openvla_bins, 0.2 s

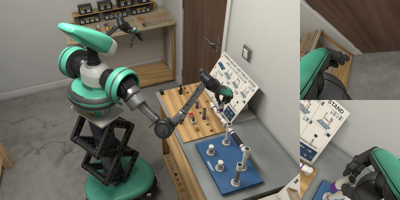R 385 10 1458, 9 74 67, 96 -24 14, 12, tips 16 35 123, 24 62 125, 6 62 125, -10 43 56, -22 42 51. L -98 -409 1964, 7 75 66, -63 55 -55, 96, tips 15 12 123, 21 -106 124, 4 -106 125, -13 -107 122, -28 -104 102. Base. Camera 1298, -7 -75 -66

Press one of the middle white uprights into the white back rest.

142 151 101 128 128 127 0 128 129 127 128 128 128 128 127 128 128 128 128 128 128 128 128 128 128 128 128 128 255 128 128 128 128 128 128 128 128 128 128 128 128 128 128 128 128 128 128
